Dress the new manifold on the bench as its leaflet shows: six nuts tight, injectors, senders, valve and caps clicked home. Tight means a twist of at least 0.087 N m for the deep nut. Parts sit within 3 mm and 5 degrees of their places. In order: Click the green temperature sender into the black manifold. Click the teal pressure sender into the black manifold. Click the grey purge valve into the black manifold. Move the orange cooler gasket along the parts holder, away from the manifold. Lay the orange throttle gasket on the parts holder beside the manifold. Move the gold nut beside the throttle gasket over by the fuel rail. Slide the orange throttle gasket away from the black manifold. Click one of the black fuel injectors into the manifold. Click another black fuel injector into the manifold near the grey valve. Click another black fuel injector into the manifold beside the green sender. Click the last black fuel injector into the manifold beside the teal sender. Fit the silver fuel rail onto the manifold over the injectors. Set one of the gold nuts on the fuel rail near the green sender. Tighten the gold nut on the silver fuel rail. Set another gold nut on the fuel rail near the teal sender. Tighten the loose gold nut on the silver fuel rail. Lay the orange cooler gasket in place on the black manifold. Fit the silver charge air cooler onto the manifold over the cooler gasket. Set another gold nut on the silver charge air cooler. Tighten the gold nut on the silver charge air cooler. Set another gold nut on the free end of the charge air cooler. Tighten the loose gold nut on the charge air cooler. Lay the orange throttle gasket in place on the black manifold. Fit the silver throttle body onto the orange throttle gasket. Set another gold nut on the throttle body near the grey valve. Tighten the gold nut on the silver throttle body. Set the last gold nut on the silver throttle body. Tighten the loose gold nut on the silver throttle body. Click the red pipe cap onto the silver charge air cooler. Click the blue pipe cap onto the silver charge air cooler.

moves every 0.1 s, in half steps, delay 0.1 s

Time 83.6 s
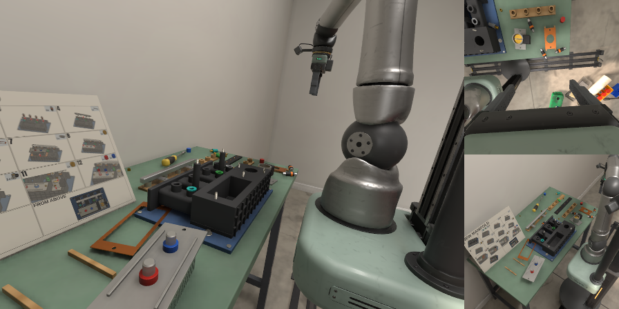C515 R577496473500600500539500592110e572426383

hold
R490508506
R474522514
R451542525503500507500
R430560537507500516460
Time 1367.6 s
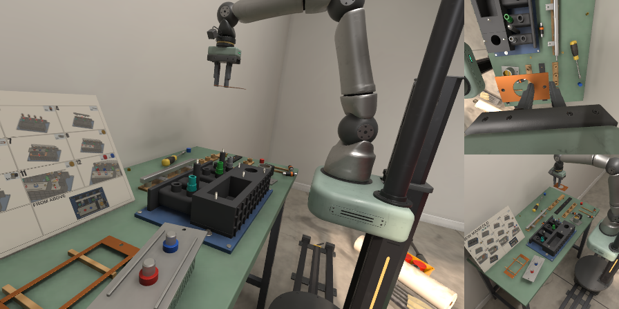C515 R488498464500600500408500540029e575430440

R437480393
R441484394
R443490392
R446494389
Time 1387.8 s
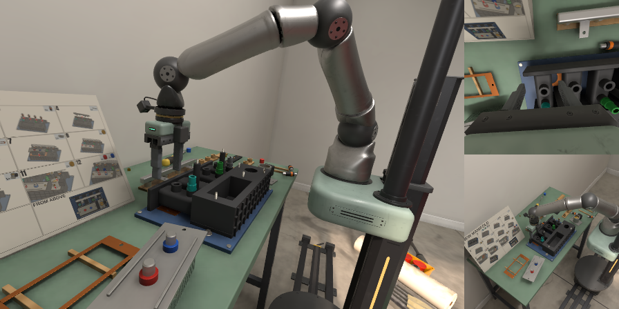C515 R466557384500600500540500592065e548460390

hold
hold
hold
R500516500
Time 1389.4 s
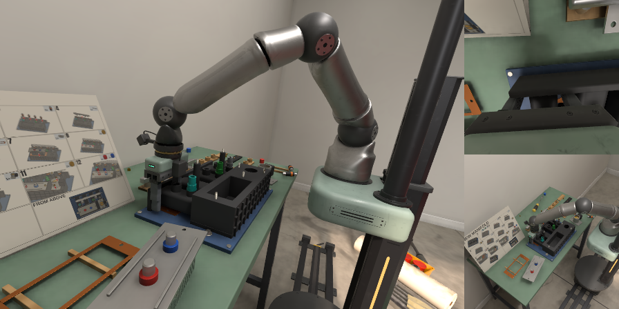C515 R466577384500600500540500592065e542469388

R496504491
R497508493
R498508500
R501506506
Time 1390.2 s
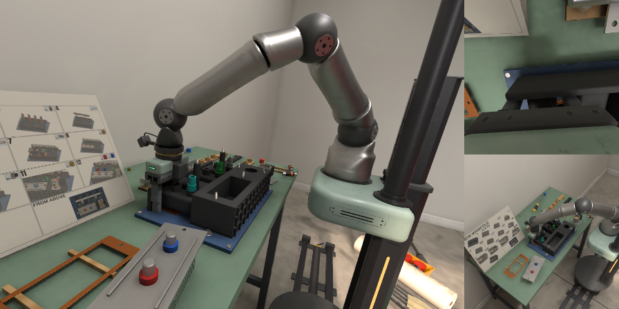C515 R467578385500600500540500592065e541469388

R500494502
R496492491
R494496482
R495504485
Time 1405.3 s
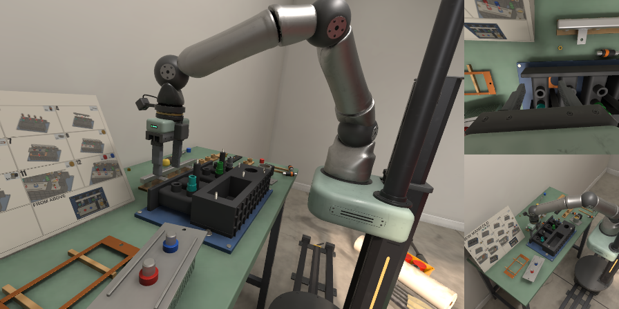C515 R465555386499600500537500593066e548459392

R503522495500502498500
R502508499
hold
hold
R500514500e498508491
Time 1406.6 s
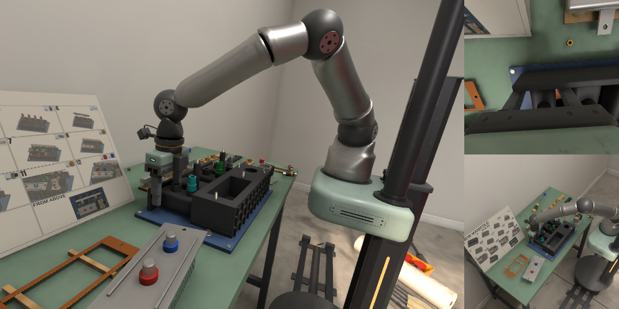C515 R466574384500600500539500592066e543468387

hold
hold
hold
R503504505
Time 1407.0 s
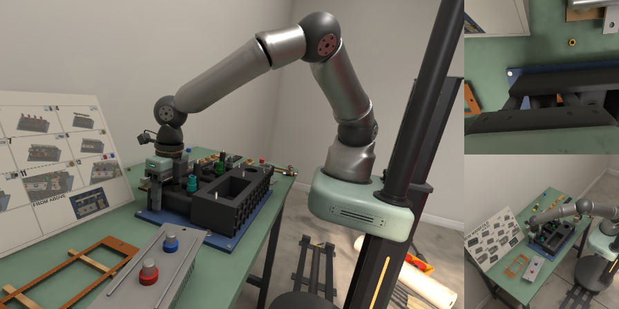C515 R466577384500600500539500592066e543469387

R504506509
R503508507
R500508502
R497506495
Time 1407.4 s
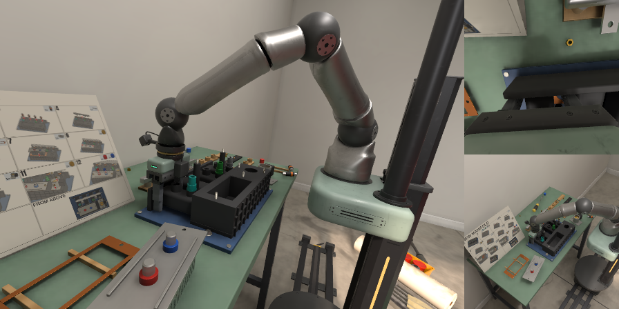C515 R467578385500600500539500592066e542469387

R494502488
R495502486
R496502489
R497496493
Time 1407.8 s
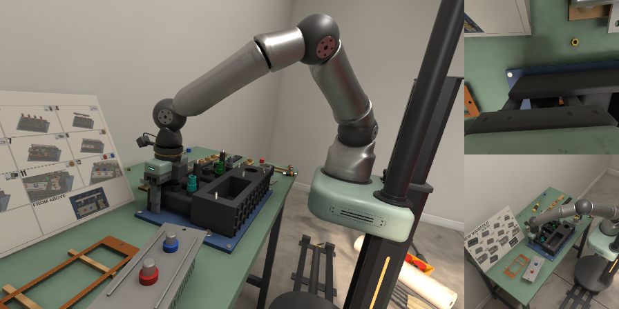C515 R466578383500600500539500592066e542470387

R499492498
R504492509
R506498518
R505506514
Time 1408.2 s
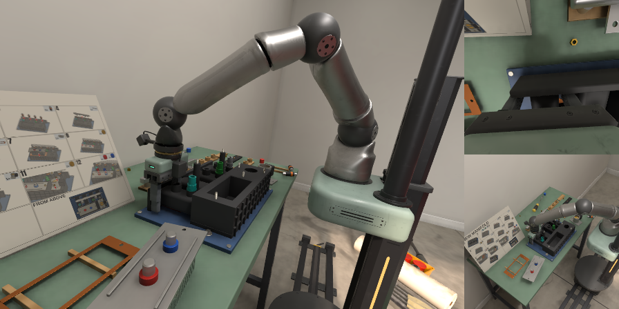C515 R466577384500600500539500592066e542469387

R503510505
R499506496
R496502491
R494502488
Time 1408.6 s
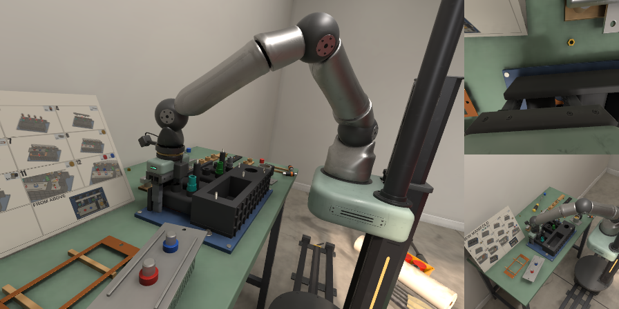C515 R467578385500600500539500592066e542469387

R494502488
R497496493
R500492498
R504492507e504496499
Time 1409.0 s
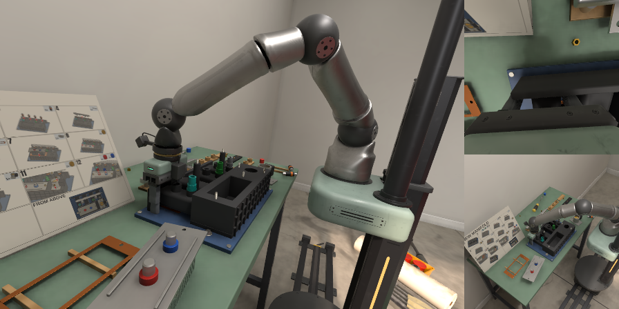C515 R466578383500600500539500592066e542470387

R507498516
R505506514
R501510504
R497508495
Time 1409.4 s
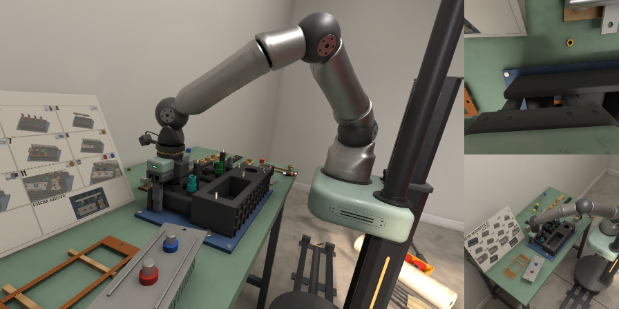C515 R467578385500600500539500592066e543469387

R496502491
R494502488
R496502489
R498496491
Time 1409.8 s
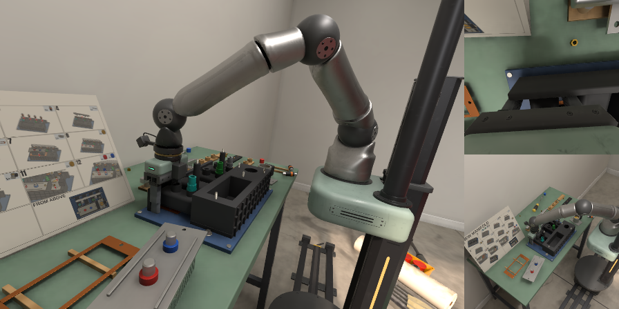C515 R466578384500600500539500592066e542470386

R500492498
R502492509
R507498516
R505506514
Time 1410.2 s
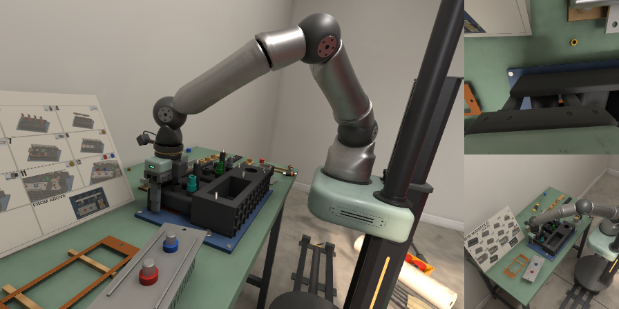C515 R466577384500600500539500592066e542470386

R503510505
R499506496
R496502491
R494502488
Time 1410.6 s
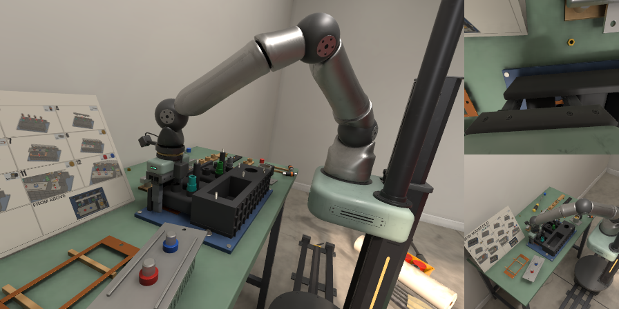C515 R467578385500600500539500592066e542469387

R494502488
R497498493
R500492498
R502492509
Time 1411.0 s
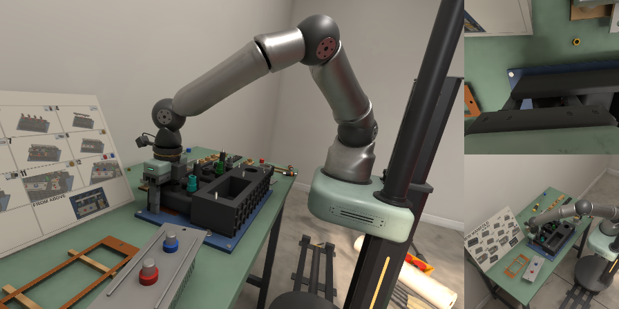C515 R466578383500600500539500592066e542470386

R507498516
R505506514
R503508505
R497506495
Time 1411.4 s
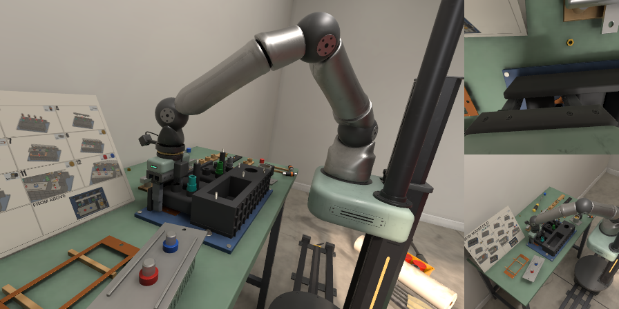C515 R467578385500600500539500592066e542469387

R496502491
R494502488
R496502489
R497496493
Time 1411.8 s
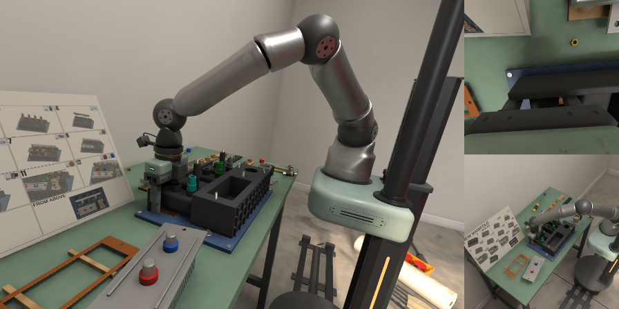C515 R466578384500600500539500592066e542470387

R500492498
R502492509
R507498516
R505506514
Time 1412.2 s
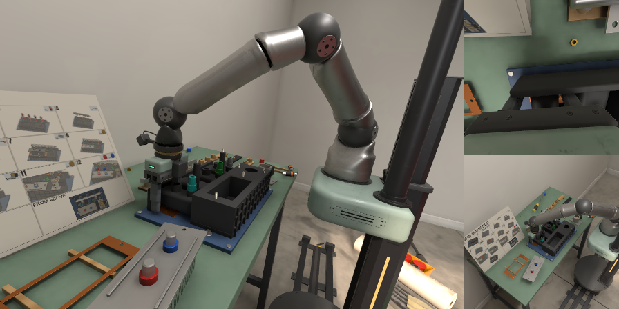C515 R466577384500600500539500592066e542469387

R503510505
R497506495
R496502491
R494502488
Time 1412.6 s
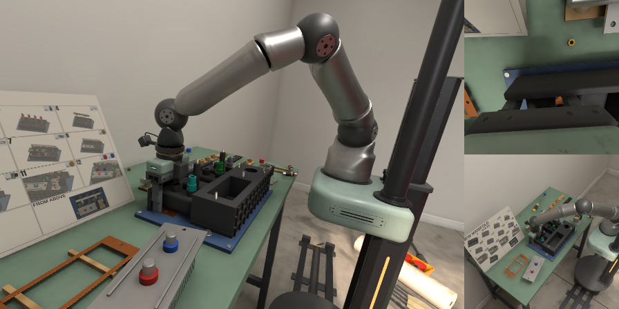C515 R466578385500600500539500592066e542469387

R496502489
R497498493
R499492496e503500495
Re503498495
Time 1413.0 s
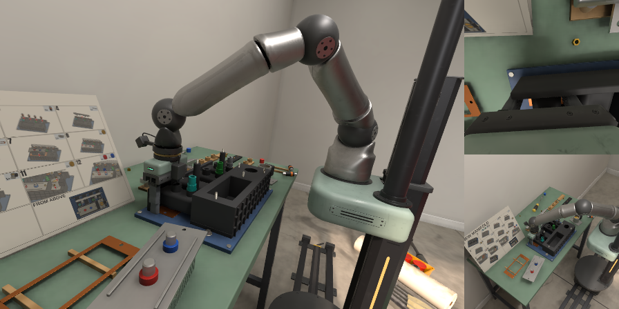C515 R466578383500600500539500592066e542470387

hold
hold
hold
R500476500
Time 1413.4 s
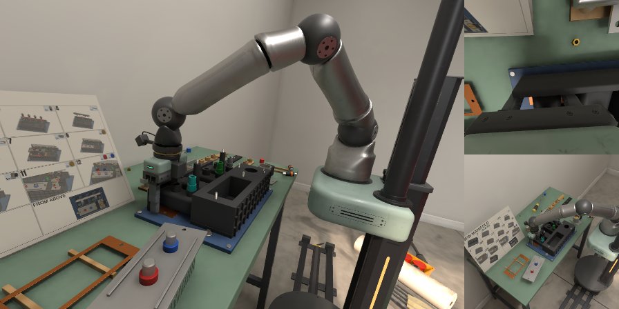C515 R466577383500600500539500592066e542470386

R500450500
R500436500
R500434500500502500500
R500444500500518500500
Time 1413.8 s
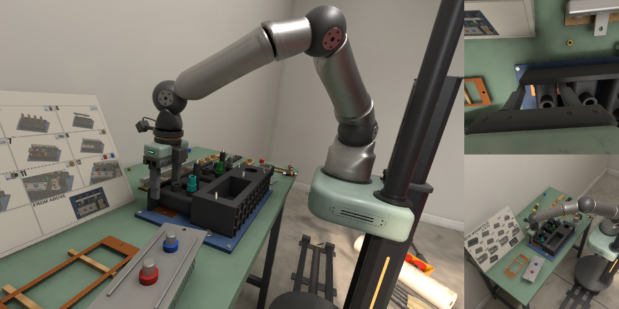C515 R466567383500600500539500592066e545466387

R500456498500540500460
R502464492500564498460e517500481
R502464490500582498460e518506475
R502468482500590500470e519508474
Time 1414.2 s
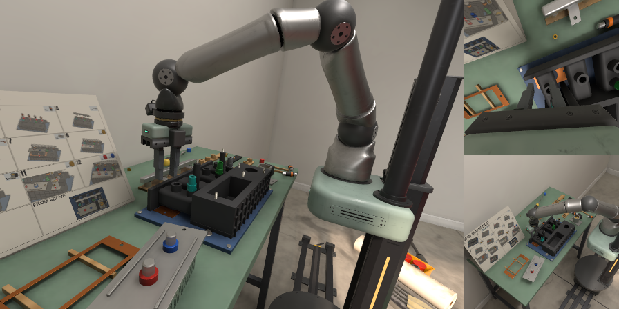C515 R466557382500600500570500571026e549462386

R503476478500592500500e517510471
R504496474500592500500e512518468
R504516474500592500500e508528465
R503530480500590500500e505532468
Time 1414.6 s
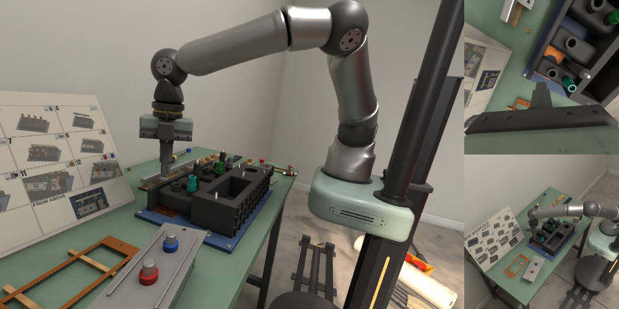C515 R467553377500600500600500510000e552465380

R501534488500584500500e502532472
R501532494500564500500e501526478
R501526496500542502500e502520484
R500514498500520502500
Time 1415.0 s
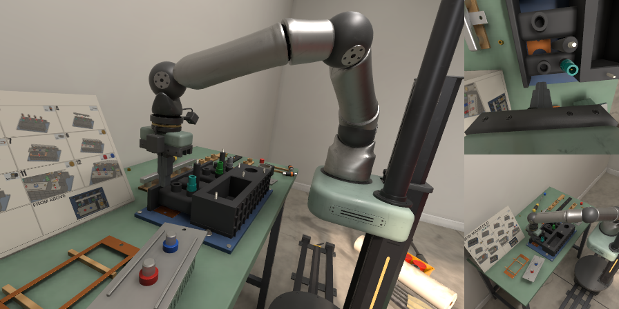C515 R467560374500600500590500456000e553472374

hold
R500500500
hold
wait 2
R500514500
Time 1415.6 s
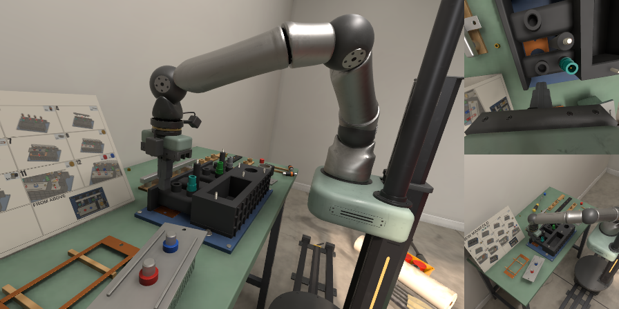C515 R467562374500600500587500451000e553473373

R500528500
R500536500
R500538502
R501540502
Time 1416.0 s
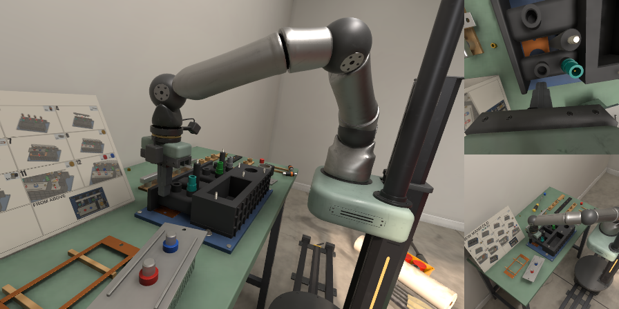C515 R467566374500600500587500452000e552475372

R502540500500500498500
R500532500
R500526500
R500514498
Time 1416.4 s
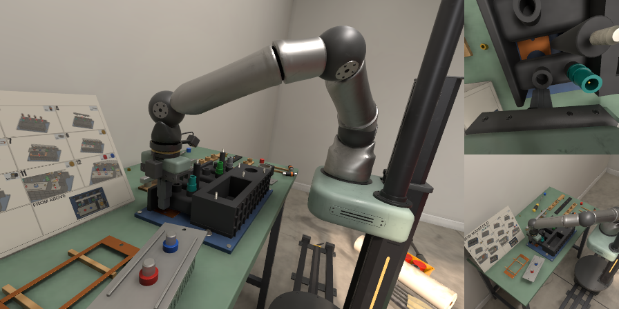C515 R467575375501600500587500451000e549479371

hold
hold
hold
R500508502
R498514500
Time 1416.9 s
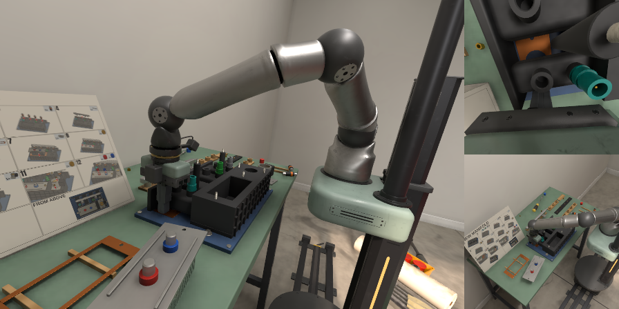C515 R467577374501600500587500451000e549480371

R496510493
R493502484
R490502479
R490502479
